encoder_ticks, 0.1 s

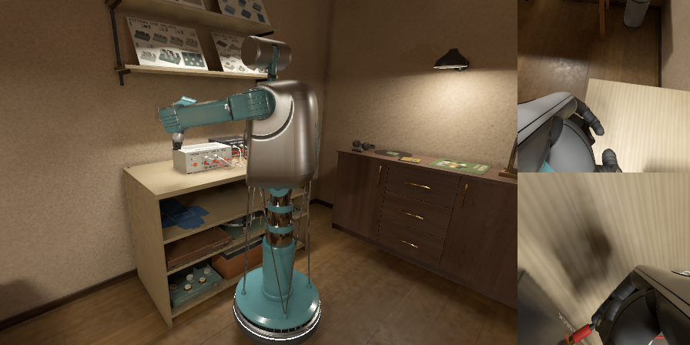R joints 89 36 126 62 101 82 -86, 393 -642 878, 86 2 -52, -46 47 -75, 0, tips 21 44 81, 17 47 124, 7 43 75. L joints 84 15 -79 92 -118 91 -1, 534 -8 1026, 39 -62 -68, 1 -74 67, 13, tips 17 -27 106, 18 -67 108, 7 -44 74. Torso joints 345. Base. Camera -217 1128 1276, 27 -92 -29, -96 -28 1
3061,2462,3483,2756,3192,2979,1070,0,21,44,81,17,47,124,7,43,75,3004,2217,1153,3099,710,3087,2039,13,17,-27,106,18,-67,108,7,-44,74,345,0,0,2048

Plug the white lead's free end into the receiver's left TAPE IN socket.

3068,2447,3482,2780,3193,2976,1061,0,21,45,81,17,48,124,7,43,74,3004,2218,1153,3100,710,3087,2039,13,17,-28,106,18,-67,108,7,-44,74,345,0,0,2048
